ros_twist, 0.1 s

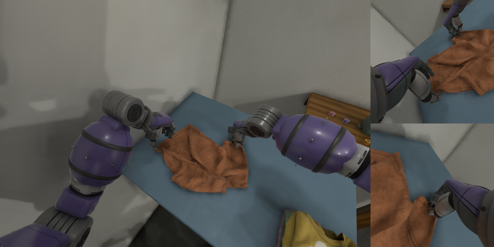R 547 -134 16, -15 -1 -99, 98 11 -15, 1, tips 15 37 125, 21 54 126, 4 51 126, -12 52 122. L 471 134 88, -9 5 -99, -87 48 10, 52, tips 15 -13 124, 21 -81 125, 4 -81 125, -13 -81 122. Base. Head 8 48. Camera 152 11 544, 66 9 -74, 14 -99 0

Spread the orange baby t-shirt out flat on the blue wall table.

right_twist: {linear: {x: -0.018, y: 0.005, z: -0.002}, angular: {x: 0.00, y: 0.00, z: 0.00}}
right_gripper: {position: 0.000}
right_thumb: {thumb_x: 0.000, thumb_y: 0.023, thumb_z: 0.001}
right_index: {index_x: 0.000, index_y: -0.017, index_z: 0.001}
right_middle: {middle_x: 0.000, middle_y: 0.000, middle_z: 0.000}
right_ring: {ring_x: 0.000, ring_y: -0.018, ring_z: -0.001}
left_twist: {linear: {x: 0.000, y: 0.000, z: 0.000}, angular: {x: 0.00, y: 0.00, z: 0.00}}
left_gripper: {position: 0.052}
left_thumb: {thumb_x: 0.000, thumb_y: 0.000, thumb_z: 0.000}
left_index: {index_x: 0.000, index_y: 0.000, index_z: 0.000}
left_middle: {middle_x: 0.000, middle_y: 0.000, middle_z: 0.000}
left_ring: {ring_x: 0.000, ring_y: 0.000, ring_z: 0.000}
cmd_vel: {linear: {x: 0.000, y: 0.000}, angular: {z: 0.00}}
head: {pan: 0.00, tilt: 0.00}
